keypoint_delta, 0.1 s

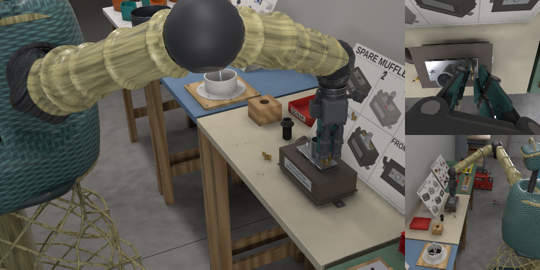R 256 682 1062, 0 100 0, 4 0 -100, 17. Base. Camera 812, -4 50 86, 100 7 0

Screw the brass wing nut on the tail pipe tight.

R500508501489499500512499505
